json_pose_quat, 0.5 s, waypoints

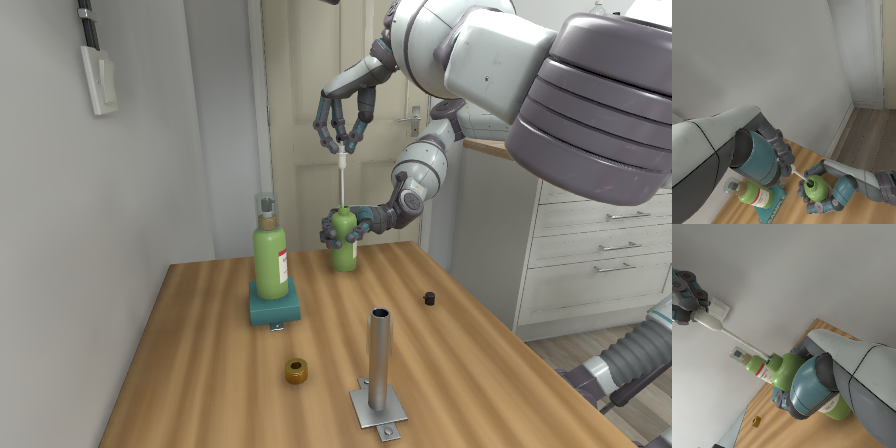R 682 -197 88, 34 94 -5, 94 -34 -4, 12, tips 21 41 152, 30 79 154, 6 69 154. L 670 -230 274, 6 -3 -100, -87 50 -7, 0, tips 20 -50 152, 33 -62 154, 9 -78 155. Camera 818 545 390, -15 -93 -34, -99 16 -1
{"right": {"position": [0.682, -0.197, 0.088], "rotation": [0.407, -0.603, -0.403, -0.556], "gripper": 0.012, "thumb": [0.021, 0.041, 0.152], "index": [0.030, 0.079, 0.154], "middle": [0.006, 0.069, 0.154]}, "left": {"position": [0.670, -0.230, 0.274], "rotation": [0.019, -0.501, 0.865, -0.027], "gripper": 0.000, "thumb": [0.020, -0.050, 0.152], "index": [0.033, -0.062, 0.154], "middle": [0.009, -0.078, 0.155]}}

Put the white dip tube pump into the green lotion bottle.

{"right": {"gripper": 0.000, "thumb": [0.021, 0.048, 0.150], "index": [0.030, 0.075, 0.153], "middle": [0.006, 0.066, 0.153]}, "left": {"position": [0.671, -0.231, 0.195], "rotation": [0.002, -0.508, 0.862, 0.000], "thumb": [0.022, -0.055, 0.151], "index": [0.032, -0.059, 0.153], "middle": [0.009, -0.072, 0.152]}}
